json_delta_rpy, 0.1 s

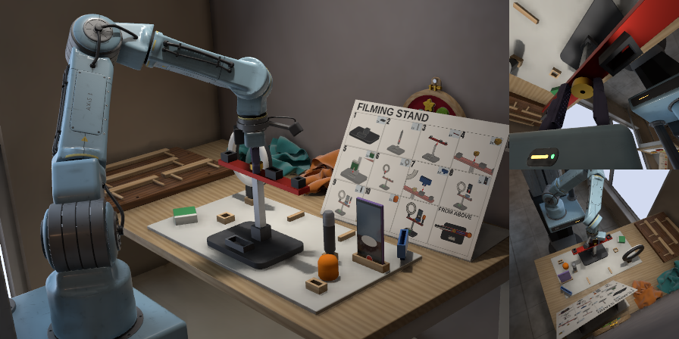R 529 111 204, 0 1 -100, -57 -82 -1, 36. Base. Camera -407 -1090 738, 58 74 -33, 77 -63 -7

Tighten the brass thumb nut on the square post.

{"arm": {"grip": 0.60}}
